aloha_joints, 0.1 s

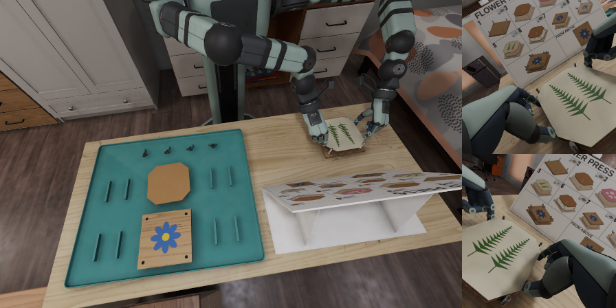R joints 98 -21 70 75 60 27 17, 470 210 31, 2 33 -94, 100 -8 -1, 29, tips 11 11 104, 12 69 105, 5 37 61, -9 34 54. L joints 120 80 40 105 27 -4 -63, 482 351 30, -2 -36 -93, -100 7 -1, 30, tips 13 -10 104, 13 -68 105, 5 -36 62, -9 -34 55. Torso joints 658. Base. Camera 806 -166 619, -51 9 -85, 24 97 -4
[2.100, 1.401, 0.691, 1.831, 0.473, -0.072, -1.107, 0.37, 0.013, -0.010, 0.104, 0.013, -0.068, 0.105, 0.005, -0.036, 0.062, -0.009, -0.034, 0.055, 1.703, -0.374, 1.215, 1.310, 1.055, 0.479, 0.305, 0.36, 0.011, 0.011, 0.104, 0.012, 0.069, 0.105, 0.005, 0.037, 0.061, -0.009, 0.034, 0.054, 0.658, 0.000, 0.000, 0.000]

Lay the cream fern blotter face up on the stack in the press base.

[2.082, 1.393, 0.683, 1.813, 0.451, -0.081, -1.114, 0.37, 0.015, -0.010, 0.105, 0.013, -0.068, 0.106, 0.005, -0.036, 0.062, -0.009, -0.034, 0.055, 1.697, -0.364, 1.201, 1.320, 1.039, 0.486, 0.303, 0.36, 0.013, 0.011, 0.105, 0.013, 0.069, 0.105, 0.005, 0.037, 0.062, -0.009, 0.034, 0.054, 0.659, 0.000, 0.000, 0.000]
